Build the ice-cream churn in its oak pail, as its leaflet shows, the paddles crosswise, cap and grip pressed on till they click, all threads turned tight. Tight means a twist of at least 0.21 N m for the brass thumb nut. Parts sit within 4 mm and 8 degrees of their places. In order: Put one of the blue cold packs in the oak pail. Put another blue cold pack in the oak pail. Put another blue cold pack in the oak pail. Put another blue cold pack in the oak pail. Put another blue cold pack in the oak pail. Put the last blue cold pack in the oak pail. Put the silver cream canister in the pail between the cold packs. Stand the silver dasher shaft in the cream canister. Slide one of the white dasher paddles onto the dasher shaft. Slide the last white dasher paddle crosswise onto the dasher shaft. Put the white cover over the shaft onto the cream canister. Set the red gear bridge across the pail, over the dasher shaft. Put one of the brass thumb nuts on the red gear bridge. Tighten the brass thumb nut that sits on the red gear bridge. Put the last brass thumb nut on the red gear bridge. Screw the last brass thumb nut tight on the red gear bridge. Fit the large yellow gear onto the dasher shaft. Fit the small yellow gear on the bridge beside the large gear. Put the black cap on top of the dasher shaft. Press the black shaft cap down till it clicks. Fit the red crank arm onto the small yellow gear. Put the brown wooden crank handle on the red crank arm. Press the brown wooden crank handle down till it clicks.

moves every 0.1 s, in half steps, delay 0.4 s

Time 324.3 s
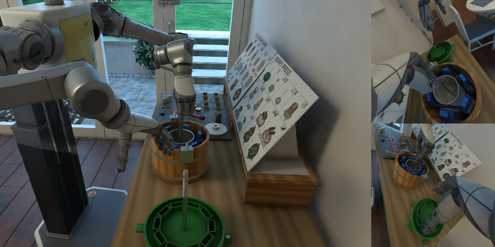C530 R480603383500600500578500563104t509490633i525612635m506613635r489613631e377552343 L503614452499600500479500598000t517460634i517441636m507452568r489453560e501578565

Lt502480492
Lt502480492
L500496504t502480492
Lt502480493
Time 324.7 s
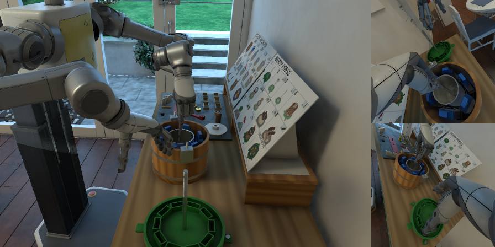C530 R480603383500600500578500563104t509490633i525612635m506613635r489613631e377552343 L503615452499600500479500598000t517460634i517441636m507452568r489453560e501579565

Lt502480493
Lt502480493
Lt503480492
Lt503480492
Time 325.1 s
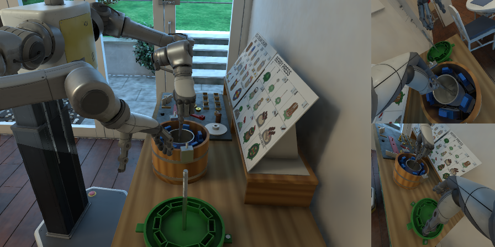C530 R480603383500600500578500563104t509490633i525612635m506613635r489613631e377552343 L503614453499600500479500598000t517460634i518441636m507452568r489453560e501579565

Lt503480492
Lt503480492
L496498500t503480493
L496498498t503480493
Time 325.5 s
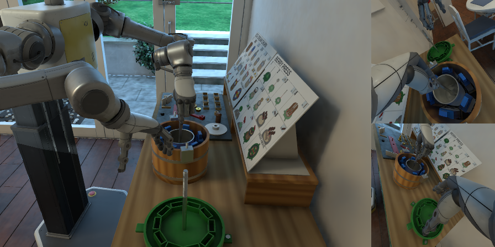C530 R480603383500600500578500563104t509490633i525612635m506613635r489613631e377552343 L503614453499600500479500598000t517460634i518441636m507452568r489453560e501579565

L496498496t503480493
Lt503480492
L498498500t503480492
L498498500t503480492
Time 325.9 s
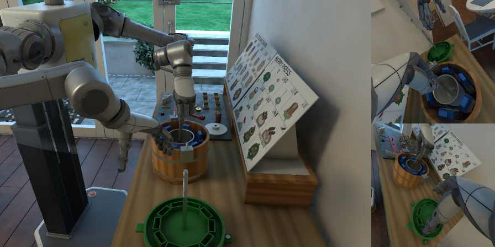C530 R480603383500600500578500563104t509490633i525612635m506613635r489613631e377552343 L503614452499600500479500598000t517460634i518441636m507452568r489453560e501579565

L498502500t503480492
L498504502t503480492
L498504502t503480493
L498504502t503480493e502496498
